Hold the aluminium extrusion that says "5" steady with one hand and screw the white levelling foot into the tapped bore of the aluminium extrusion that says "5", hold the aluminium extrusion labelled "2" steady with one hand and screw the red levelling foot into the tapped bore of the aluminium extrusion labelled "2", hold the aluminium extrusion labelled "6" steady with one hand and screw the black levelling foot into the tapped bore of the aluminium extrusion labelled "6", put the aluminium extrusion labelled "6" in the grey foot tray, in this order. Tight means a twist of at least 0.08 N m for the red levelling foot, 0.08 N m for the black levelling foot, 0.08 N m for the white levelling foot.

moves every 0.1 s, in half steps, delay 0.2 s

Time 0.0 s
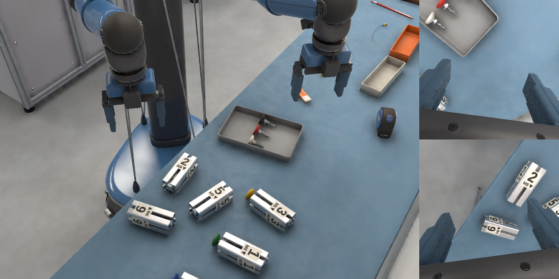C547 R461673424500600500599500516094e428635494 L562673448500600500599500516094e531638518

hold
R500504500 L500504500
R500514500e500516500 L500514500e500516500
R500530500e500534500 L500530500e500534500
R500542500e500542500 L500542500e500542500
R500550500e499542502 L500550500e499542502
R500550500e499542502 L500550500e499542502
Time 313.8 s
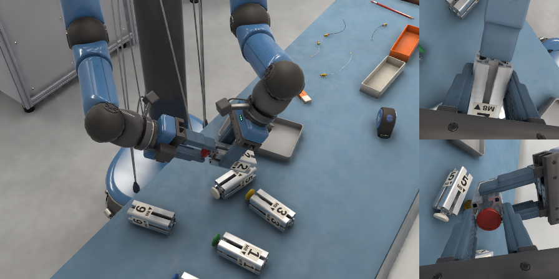C547 R500681411585551514550414509035e427654480 L507687412450586492484500599040e525654495

R499500502400442484500
R500498500400440484500
R500498500400440484500
R500498500400442484500
R499500502400442484500
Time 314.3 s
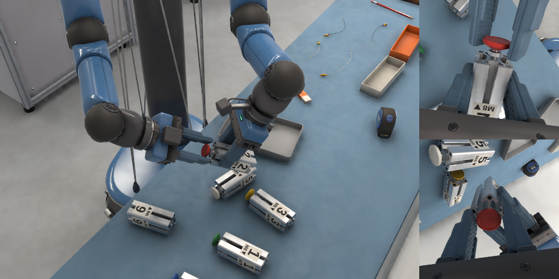C547 R499681411585551513513455588035e427654480 L507687412450586492484500599040e525654495

R499498502400440484500
R499498502400440484500
R500498500401442482500
R500500500401442482500
R500500500400442484500
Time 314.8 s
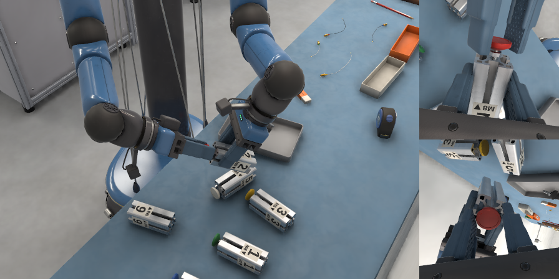C547 R499681411585551513456555572035e427655480 L507687412450586492484500599040e525654495

R499500502423454487500
R501498503463478494500
hold
hold
hold
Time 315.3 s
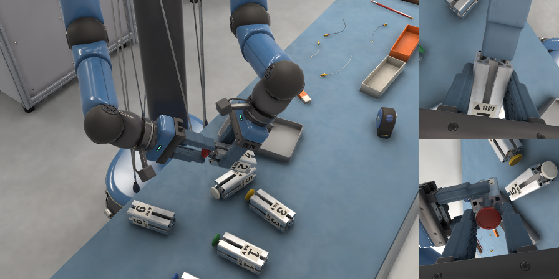C547 R499681411586550514450587495035e426654480 L507687412450586492484500599040e525654495

R500500500500500500492
hold
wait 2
R499498502
hold
R499498502523514503500
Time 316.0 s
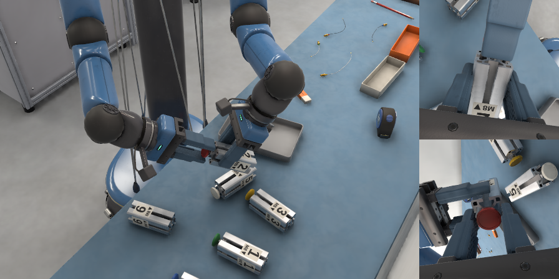C547 R500681411586550514450587495029e427654480 L507687412450586492484500599040e525654495

R500500500564538511500
R500500500591552516500
R499498502598558515500
R499500502600560516500
R499500502600558516500
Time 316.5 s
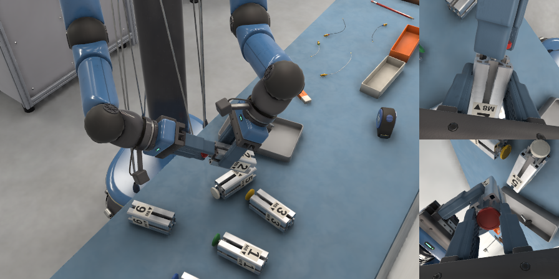C547 R500681411585550514449575542029e427654480 L507687412450586492484500599040e525654495

R499498502600558516500
R499498502600558516500
R500500500600558516500
R500500500600558516500
R499500502600558516500
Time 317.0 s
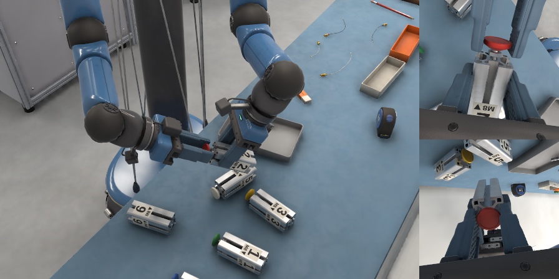C547 R500681411585550513482505598029e427655480 L506687413450587492484500599040e525654495

R499500502602558517500
R499498502602558517500
R499498502599558518500
R499500502599558518500
R499500502600558516500
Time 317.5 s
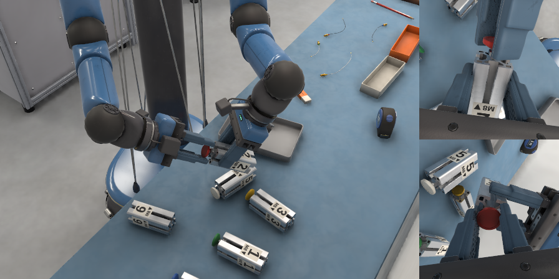C547 R500681411585551514540420544029e427654480 L506687413450586492484500599040e525654495

R499500502600560516500
R499498502600560516500
R501498503600558516500
R501498503600558516500
R499498502600558516500
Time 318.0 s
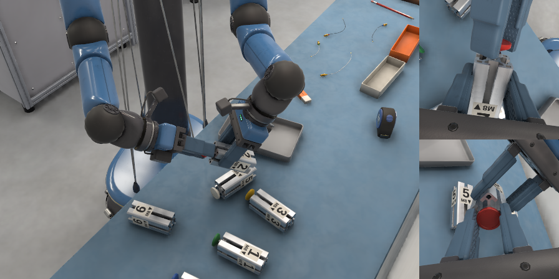C547 R500682411585550514548436439029e427654480 L507687413450586492484500599040e525654495

R499498502600558516500
R499498502600558516500
R499498502600558516500
R499498502600558516500
R499498502602560517500
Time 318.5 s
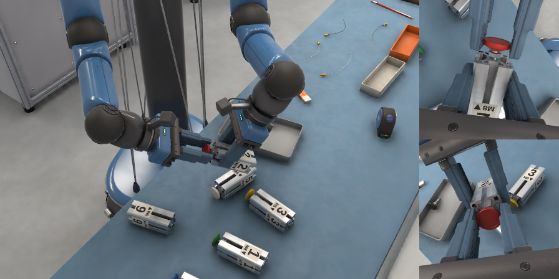C547 R500681411585550514502525403029e427654480 L507687412450586492484500599040e525654495

R499498502577546513500
R500498500536520505500
hold
hold
R499498502500500500500
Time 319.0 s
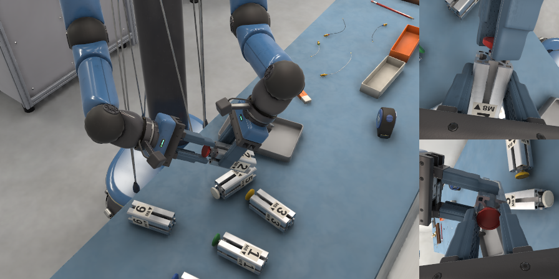C547 R500681411586550514462579452029e427654480 L507687412450586492484500599040e525654495

hold
hold
R499498502500500500506
hold
hold
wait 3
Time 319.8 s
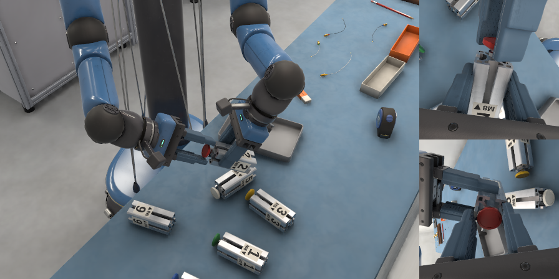C547 R500681411586550514462579453035e427654480 L507687412450586492484500599040e525654495

R500500500477486497500
R500500500436462489500
R500498500409448484500
R500500500403442483500
R499500502400442484500
R499498502400442484500
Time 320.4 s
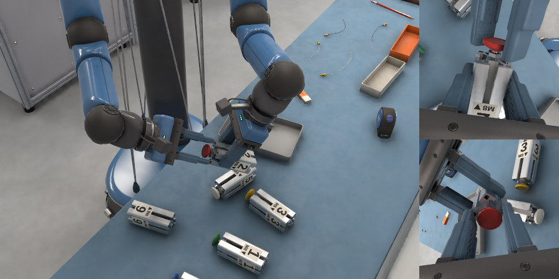C547 R500681411586550514482554418035e427654480 L507687412450586492484500599040e525654495

R499500502400440484500
R500500500400440484500
R500500500401442482500
R500498500399442481500
R499500502400442484500
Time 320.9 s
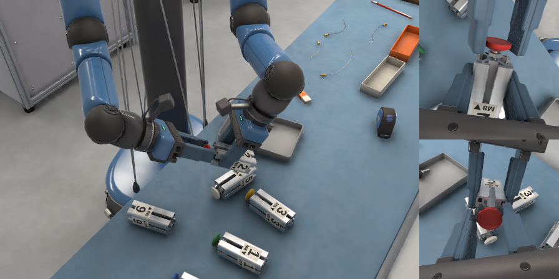C547 R500682411585551515537463415035e427654479 L507687412450586492484500599040e525654495

R499500502400442484500
R500500500400442484500
R500498500400442484500
R500498500400440484500
R500500500400440484500
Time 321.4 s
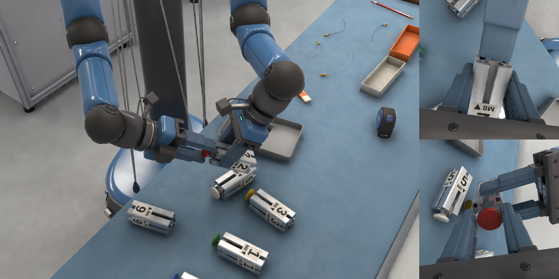C547 R500682411585550514550414508035e427654480 L507687412450586492484500599040e525654495

R500500500400442484500
R499500502400442484500
R499498502400442484500
R500498500400442484500
R500500500400442484500
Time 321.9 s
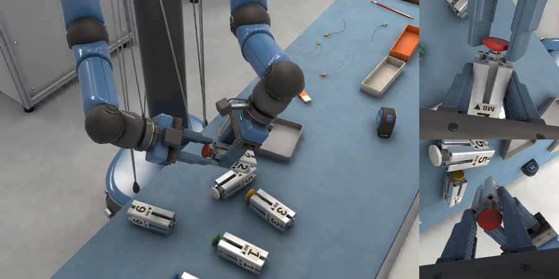C547 R500682411585551514507463592035e427654480 L507687412450586492484500599040e525654495

R500500500400442484500
R499498502400440484500
R499498502400440484500
R500500500401442482500
R500500500401442482500
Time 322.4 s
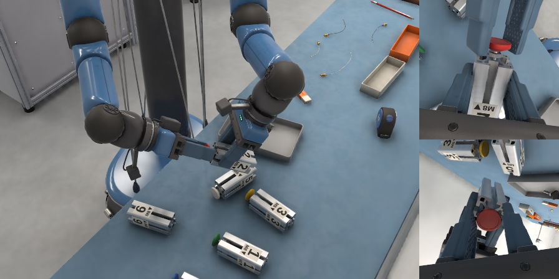C547 R500682411585550514457554572035e427654480 L507687412450586492484500599040e525654495

R500498500422454486500
R499498502463478494500
hold
hold
R500500500
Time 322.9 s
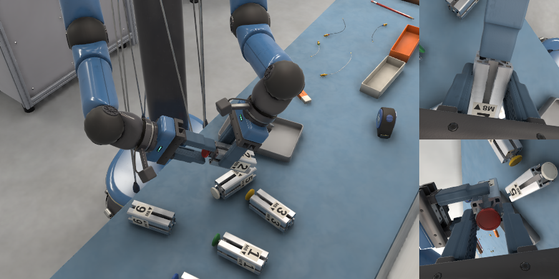C547 R500682411586550514450587496035e427654480 L507687412450586492484500599040e525654495

hold
hold
R500498500500500500492
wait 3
R499500502
hold
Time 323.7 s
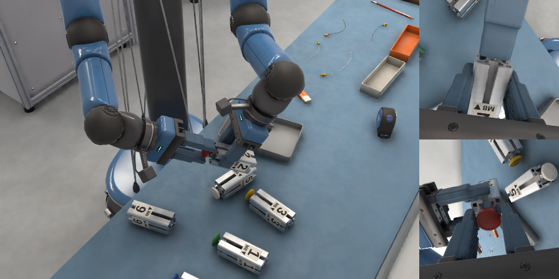C547 R500682411586550514450587496029e427654479 L507687412450587492484500599040e525654495

R499500502522514505500
R499500502562538510500
R499500502589554515500
R499500502600558516500
R500500500600558516500
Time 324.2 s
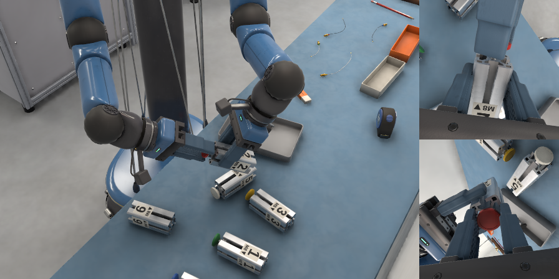C547 R500682411586550513449583522029e427654480 L507688413450587492484500599040e525654495

R500500500600558516500
R500498500600558516500
R500498500600558516500
R500498500600558516500
R499500502600558516500
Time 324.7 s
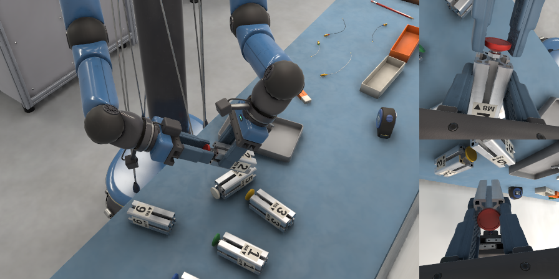C547 R500682411585550513482504598029e427654480 L507687412451587492484500599040e525654494

R500500500599558518500
R500500500601560519500
R500500500600560516500
R500500500600560516500
R500500500600558516500
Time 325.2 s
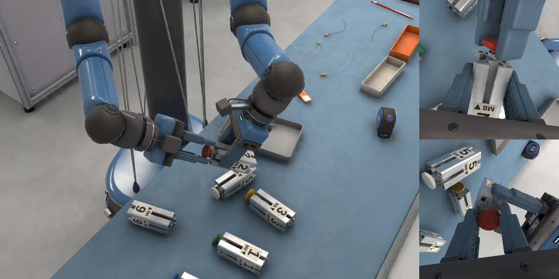C547 R500682411585551514537424553029e427654479 L507687412450586492483500599040e525654495

R500500500599558518500
R500500500599560518500
R500500500599560518500
R500500500600560516500
R498500499600560516500
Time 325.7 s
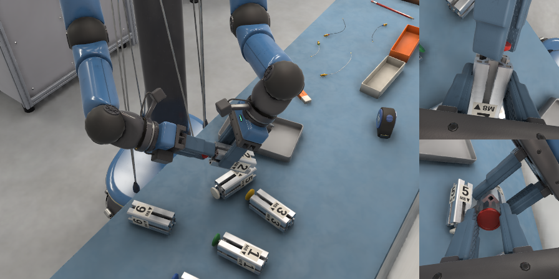C547 R500682411585550515552425458029e427654479 L507688412451587492483500599040e525654495

R498500499600558516500
R500500500600558516500
R500500500599560518500
R500500500599560518500
R500500500600558516500
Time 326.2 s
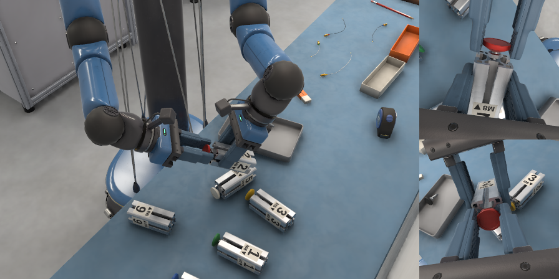C547 R500682411586549515507516402029e427654479 L506688412451587492484500599040e525654495

R499500502600558516500
R499500502578546514500
R499500502537522508500
hold
hold
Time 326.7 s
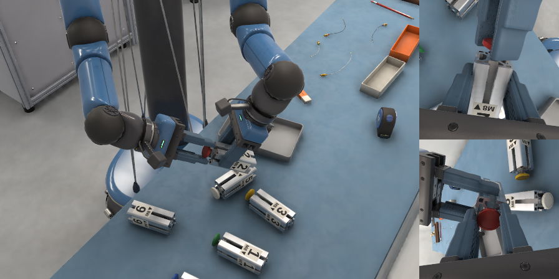C547 R500682411586550514462579452029e427654480 L506688412451587492484500599040e525654495

R499500502500500500506
hold
hold
hold
R500498500492496498500
R500498500456474493500
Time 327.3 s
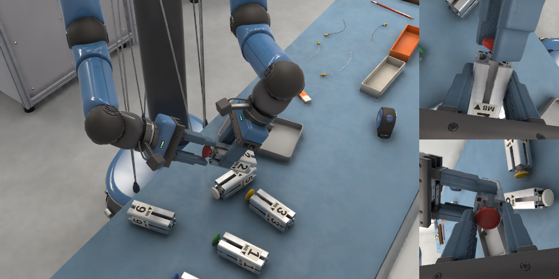C547 R500682411586550514461580454035e427654480 L507687412450586492484500599040e525654495

R500498500419452487500
R500498500403444483500
R502498501400442484500
R499500502400442484500
R499498502400442484500
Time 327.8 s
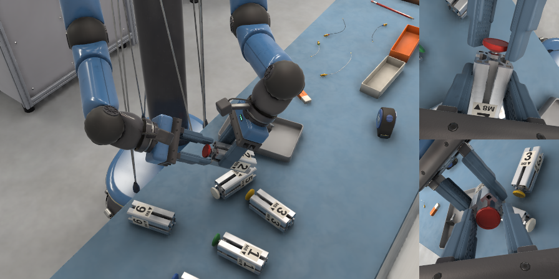C547 R500682411586550514488546412035e427654480 L507687412450586492484500599040e525654495

R499500502400442484500
R500500500400442484500
R500500500400440484500
R500498500400440484500
R500498500400442484500
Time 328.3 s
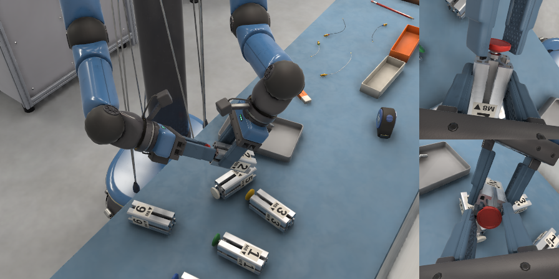C547 R500682411585550514543446428035e427654480 L507687412450586492484500599040e525654495

R500498500400442484500
R501500503400442484500
R501500503400442484500
R499500502400442484500
R500498500398440483500
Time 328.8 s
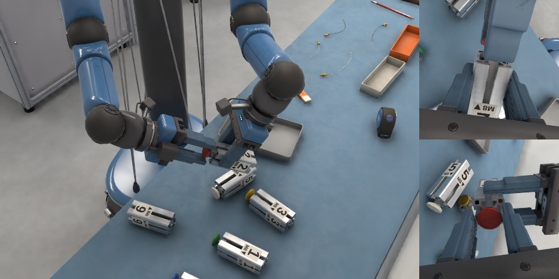C547 R500682411585551514548414519035e427654480 L507687412450586492484500599040e525654495

R500498500398440483500
R500498500400442484500
R499500502400442484500
R499500502400442484500
R500498500400442484500
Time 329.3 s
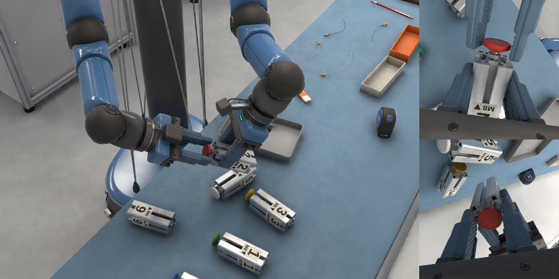C547 R500682411585550513501472596035e427654480 L507687412450586492484500599040e525654495

R500498500400442484500
R500498500400442484500
R499500502400442484500
R499500502400442484500
R499498502406446485500
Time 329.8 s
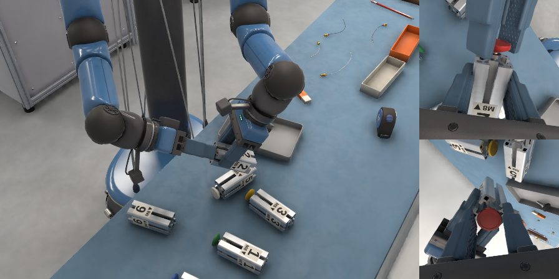C547 R500682411586550513452568555035e427654480 L507687412450586492484500599040e525654495

R500498500442466490500
R500500500480488496500
hold
hold
R499498502502500501492
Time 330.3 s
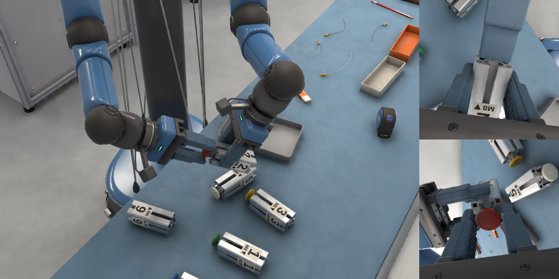C547 R500682411586550514451587495035e427654480 L507687412450586492484500599040e525654495

hold
R500498500500500500500
hold
R500500500506504501500
R499500502542526506500
R499500502581548513500
